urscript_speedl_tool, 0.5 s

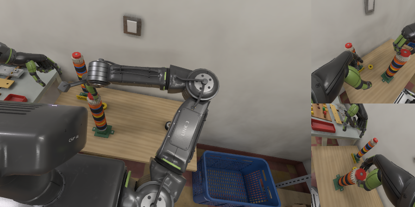R -192 537 432, -1 100 0, -54 0 84, 33, tips 15 21 124, 24 70 126, 6 69 125, -10 41 56, -22 42 51. L -380 531 500, 44 87 -23, -45 0 -89, 48, tips 15 -4 125, 15 -90 126, 6 -43 74, -10 -41 66, -22 -39 59. Base. Camera 868, 10 79 60, 99 -13 0

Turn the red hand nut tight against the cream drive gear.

speedl(in_tool([-0.002, 0.000, 0.000, -0.02, 0.01, 1.93]), a=5) # right
rq_move(207) # right
set_thumb([0.001, 0.007, -0.003]) # right
set_index([0.000, -0.004, -0.001]) # right
set_middle([0.000, -0.002, -0.002]) # right
set_ring([0.000, 0.003, -0.002]) # right
set_little([0.000, 0.000, 0.000]) # right
speedl(in_tool([-0.001, 0.000, 0.000, 0.00, 0.00, 0.00]), a=5) # left
rq_move(129) # left
set_thumb([0.000, 0.000, 0.000]) # left
set_index([0.000, 0.000, 0.000]) # left
set_middle([0.000, 0.000, 0.000]) # left
set_ring([0.000, 0.000, 0.000]) # left
set_little([0.000, 0.000, 0.000]) # left
set_base([0.000, 0.000, 0.000])
